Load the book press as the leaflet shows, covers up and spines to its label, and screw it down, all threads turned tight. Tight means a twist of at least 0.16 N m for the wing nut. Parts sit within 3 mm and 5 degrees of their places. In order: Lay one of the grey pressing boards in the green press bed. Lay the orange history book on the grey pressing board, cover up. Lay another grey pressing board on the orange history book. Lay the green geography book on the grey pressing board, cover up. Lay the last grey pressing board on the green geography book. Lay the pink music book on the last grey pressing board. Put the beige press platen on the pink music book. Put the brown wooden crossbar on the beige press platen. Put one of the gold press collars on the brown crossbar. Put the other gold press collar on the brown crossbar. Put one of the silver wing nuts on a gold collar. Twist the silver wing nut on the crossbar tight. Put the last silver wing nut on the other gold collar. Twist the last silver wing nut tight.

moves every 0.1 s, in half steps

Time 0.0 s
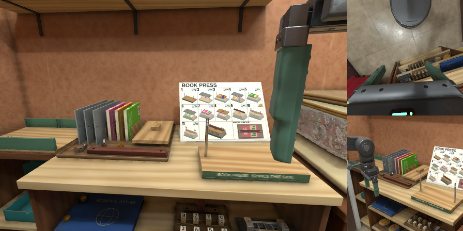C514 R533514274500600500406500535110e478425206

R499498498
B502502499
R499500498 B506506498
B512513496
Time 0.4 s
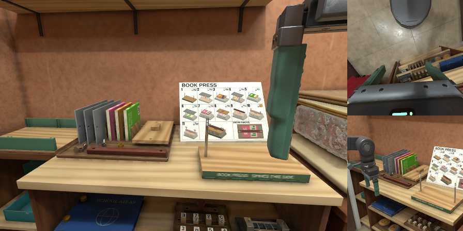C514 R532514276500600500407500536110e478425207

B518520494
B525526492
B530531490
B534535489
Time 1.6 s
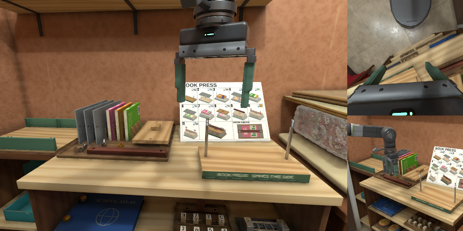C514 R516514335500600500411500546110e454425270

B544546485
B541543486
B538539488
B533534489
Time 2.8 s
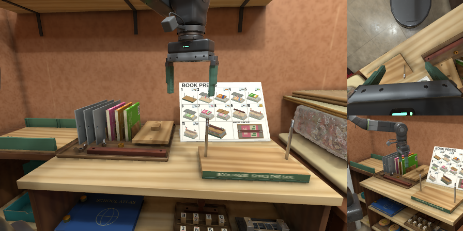C514 R510514367500600500415500552110e444425310

hold
hold
hold
R520502496500494500460
R547508494500488500460
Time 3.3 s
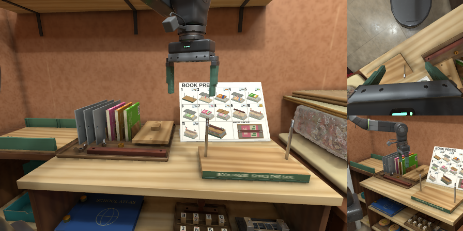C514 R511514367500600500414500550110e445425311

R572514492500482500460
R589514490500478500500
R599516487500476500500
R603518486500474500460
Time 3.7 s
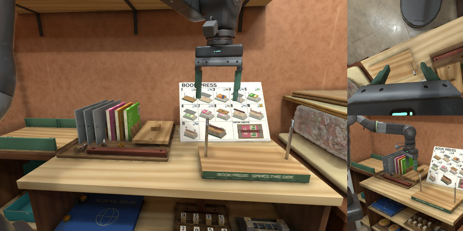C514 R530517365499600500407499536074e457429318

R605518487499474498460
R602518487500474497469
R593518487502476499500
R581514487502478499500
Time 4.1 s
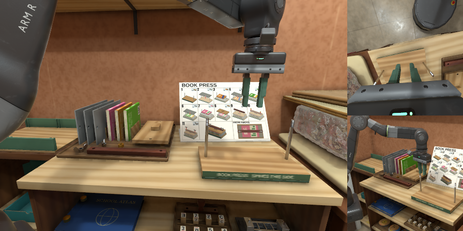C514 R552522362499600500401499517024e473437323

R560510491500482497500
R540506495500488497500
R519502497
hold
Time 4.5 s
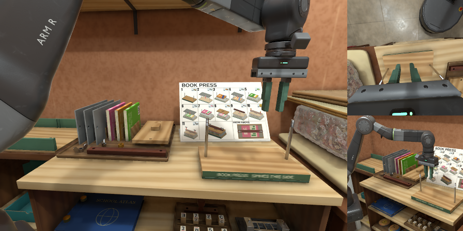C514 R563524361499600500400499508024e480442325

hold
hold
hold
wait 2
R494496500
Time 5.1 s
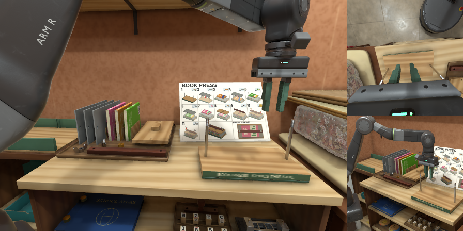C514 R563524361500600500400500508024e480442325

hold
hold
hold
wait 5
R475494513500506500500
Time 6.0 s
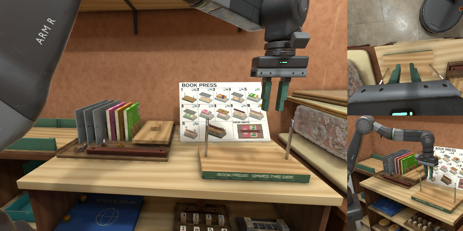C514 R562523361500600500400500508024e480441325

R451492531498514501500
R425488548497522500500
R410488558497526500500
R400484561498528501500
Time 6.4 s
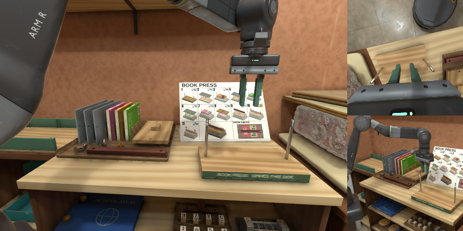C514 R548521371500600498403500523024e471437327

R397486564497530503500
R395488565497530503500
R395486565498528501500
R395486562500528500500
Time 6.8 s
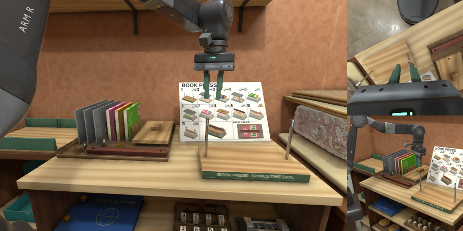C514 R526519385498600497410500544024e459434329

R395486562500530500500
R395488562498530501500
R397488564498530501500
R397488561500530500500
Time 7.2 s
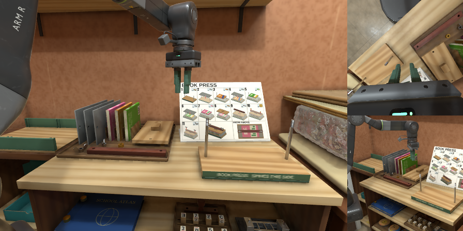C514 R503516400498600496422501563024e450432332

R396488559500530500500
R396488559500530500500
R394490561500528500500
R396490559500528500500
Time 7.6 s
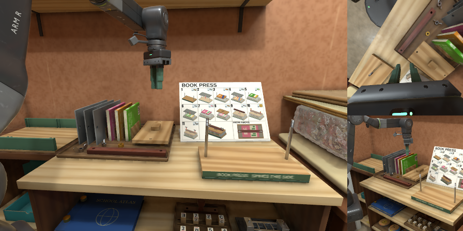C514 R480514414498600496438502579024e441433336

R394488558500530500500
R394488558502530499500
R394490558502530499500
R396490557502530499500
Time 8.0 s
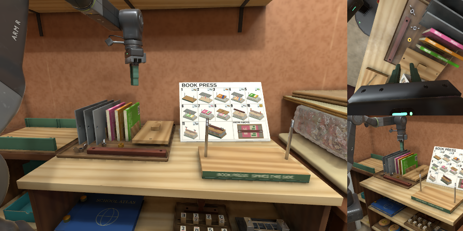C514 R457512427499600496458503591024e433435342

R396490557502530499500
R395490555502530499500
R393490554502530499500
R393490554503530500500
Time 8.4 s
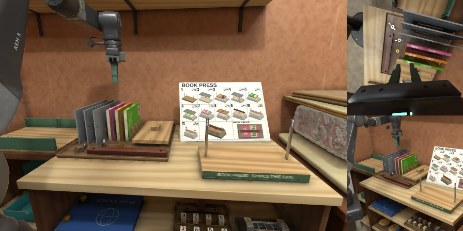C514 R434510441500600497480503598024e424440351

R395490552503530500500
R399490548504528499500
R410488542504526499500
R432488531503520500500
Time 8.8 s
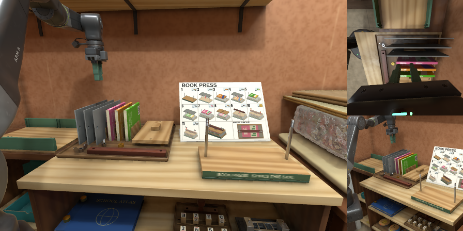C514 R412508452500600499501501600024e414448360

R454492523503514500500
R477496509503508500500
hold
hold
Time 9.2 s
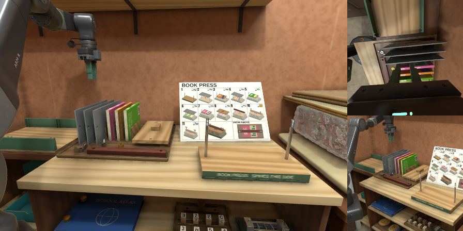C514 R406507455501600500508500600024e411451363

hold
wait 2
R503498497
R505498496
hold
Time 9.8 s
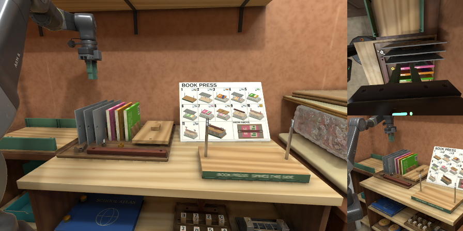C514 R406507455500600500508500600024e411451363

hold
hold
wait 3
R504504499500486500500
R508512504500468500500
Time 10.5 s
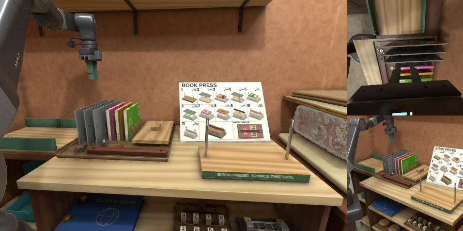C514 R407508456500600500500500600024e411451363

R512520508500454500500
R515522511500444500500
R517524511500440500500
R517526511500438500500
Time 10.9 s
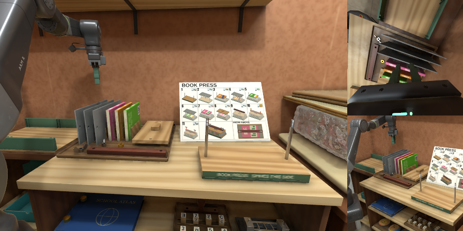C514 R409513458500600500465500594024e412453365

R515528511500436500500
R515526511501436502500
R516526510501436502500
R517528511500436500500
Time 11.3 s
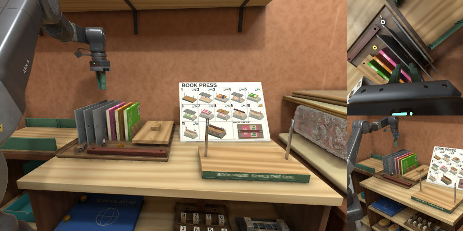C514 R413520462499600500421500561024e414456368

R516530513500436500500
R516532513500436500500
R516542510500438500500
R513554510502444499500
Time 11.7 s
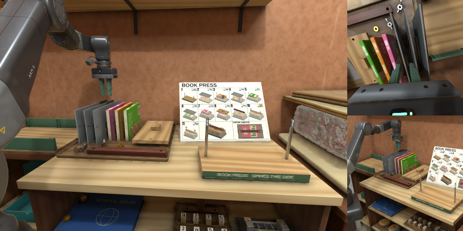C514 R416529465500600500402500518024e415460372

R508562504502466499500
R504562499500486500500
R503550497
R500534497
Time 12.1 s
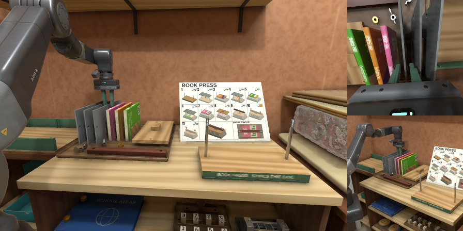C514 R417542465500600499400500507024e415463375

R500516497
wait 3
R500498497500500500476
hold
hold
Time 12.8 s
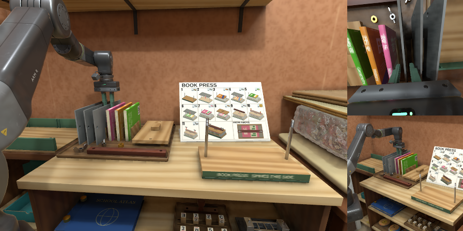C514 R417543465500600499400500507024e415464375

hold
hold
hold
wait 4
R500472497
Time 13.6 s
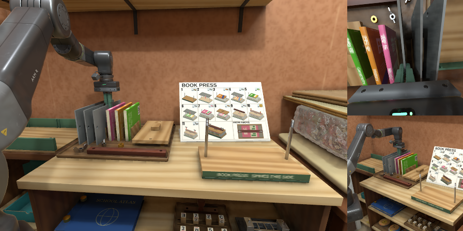C514 R417543465500600499400500507004e415464375

R500444497
R500416497
R502402496501500502500
R508392488505502509500
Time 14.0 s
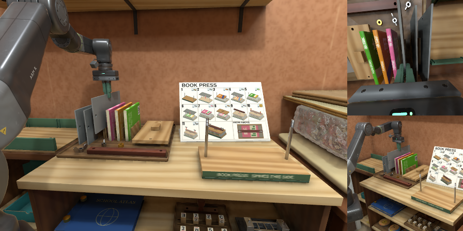C514 R417527465500600500400500507004e415461373

R519394476508504519500
R537402461515508530500
R553416448518512537500
R570434441519516539500
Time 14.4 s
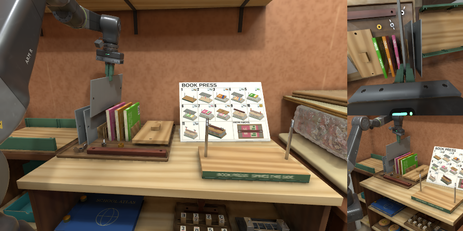C514 R424507458479597511403478512004e425446359

R583454437520518536500
R592474438519522531500
R596486440517524530500
R597496441516524525500
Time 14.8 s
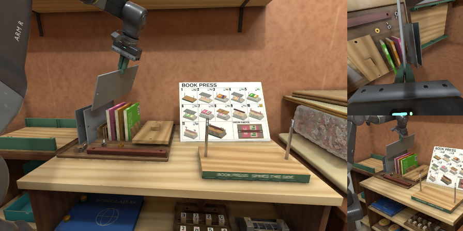C514 R444500445459586530415452521004e437434340

R600502442517524523500
R600504442517524523500
R601506440515524521500
R600510439517524520500
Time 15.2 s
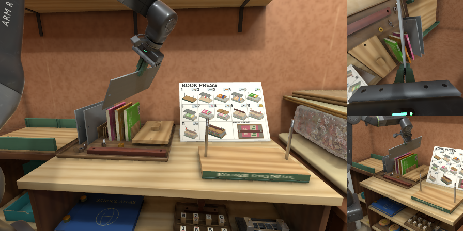C514 R466502432453573549429435528004e445430328

R599512440518526519500
R600512442518526519500
R600512439517526520500
R600514439517526520500
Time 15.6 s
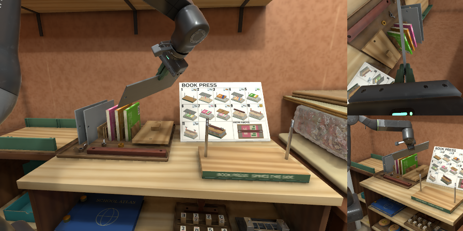C514 R488505419454558567446422531004e453429320

R597514439518528519500
R597514439520528517500
R599516437520528517500
R600518436520528517500
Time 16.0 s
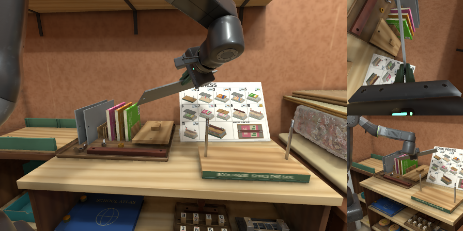C514 R510508405464541583464411528004e464431316

R599518437520528517500
R598518436520528517500
R598522436523528518500
R598526436523530518500
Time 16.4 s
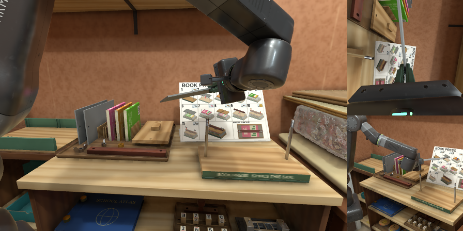C514 R532513391479523595481404519004e478436311

R595530436521530516500
R590538437521528516500
R586546440522526513500
R569554452517522511500
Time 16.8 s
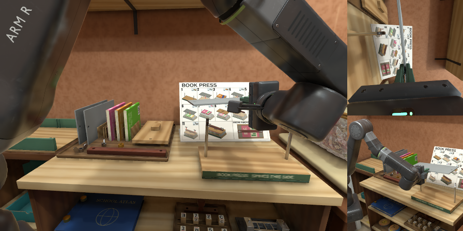C514 R553522377498506600496400506004e494445305

R547554463512516508500
R523546481507508505500
R506536495
R497520500
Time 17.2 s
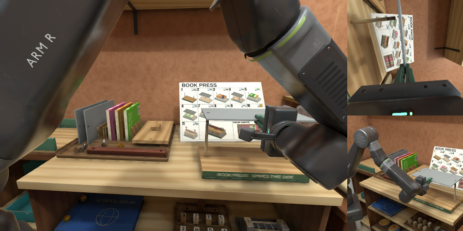C514 R560532372505501600500400501004e504454303

hold
R497496500502500499500
R497496500
hold
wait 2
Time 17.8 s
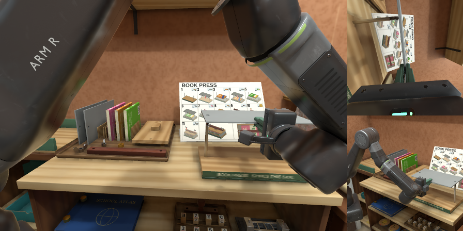C514 R559533372505500600500400500004e504454303

hold
hold
R494496502
hold
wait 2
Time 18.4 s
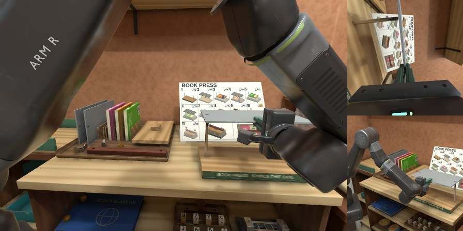C514 R559533372505500600500400500004e504454303

R497502500503502500500
R497506500
R497506500
R499506498
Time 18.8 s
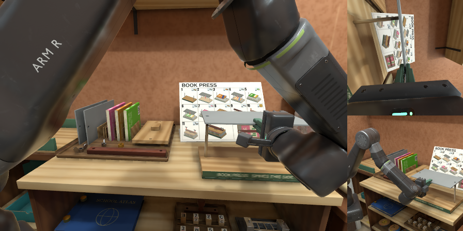C514 R559535372506500600500400500004e505455303

R497506500
R497506500
R497506500
hold
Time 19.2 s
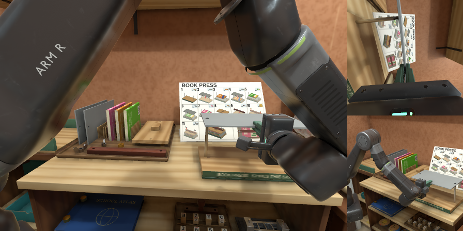C514 R559537372506500600500400500004e506456303

hold
R496498498
hold
hold
R500500500495498507500
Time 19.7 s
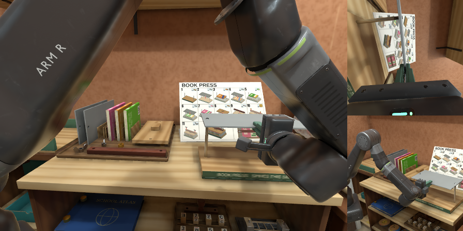C514 R559537372507500600500400500004e506456303

R501506502491498511500
R500526503490500506500
R498548501490500501500
R497568500490500498500
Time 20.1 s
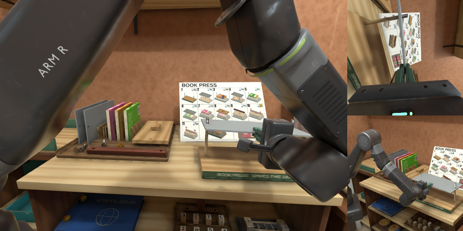C514 R560541373506507600505400507004e507458304

R499578498492500494500
R499580498492500494500
R499572498495500497500
R497552500497500497500
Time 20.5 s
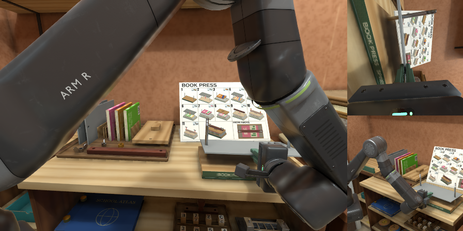C514 R560560373506514599502401514004e515467306

R497532500
R497514500
hold
hold
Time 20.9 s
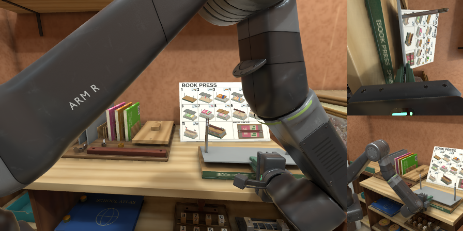C514 R560565373506514599501401514004e517471306

R499498498500500500513
hold
hold
hold
hold
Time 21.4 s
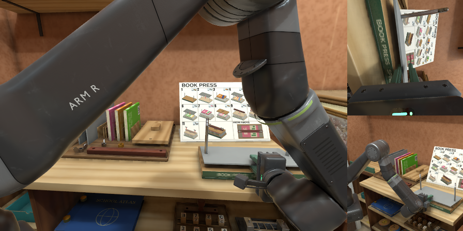C514 R560565373506514599501401514018e517471306

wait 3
R494498481
R495496463
R496490451
R494480453499500498500
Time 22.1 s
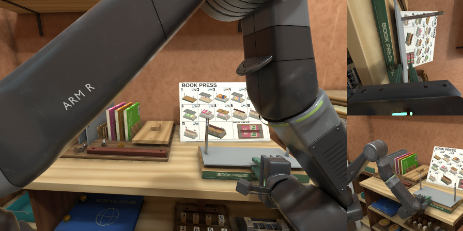C514 R559565366506514599501401514017e517470302

R483456470493492495500
R471436496488482492500
R459432538480474486500
R450440574476468484500
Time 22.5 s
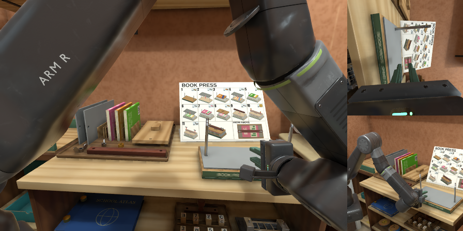C514 R554553365496523597493403523017e508458303

R447448592475466482500
R448454596476468481500
R445458596476470481500
R441462594477470482500
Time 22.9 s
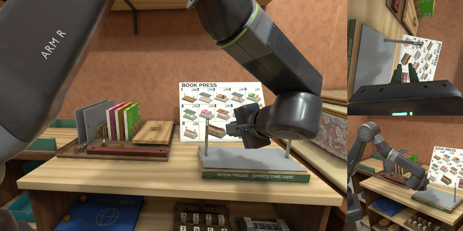C514 R543543386477543587473411537017e494448317

R437462590477470482500
R432464587479470481500
R424464583479472481500
R418466577480474483500
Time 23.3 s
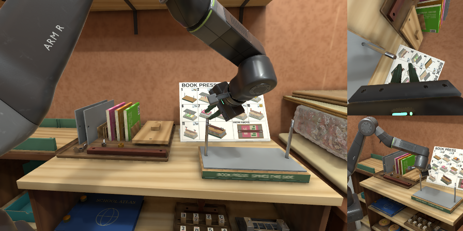C514 R530537404467558574455421542017e481443328

R413466571480474483500
R409468566480474483500
R406470566479474481500
R407470563479474481500
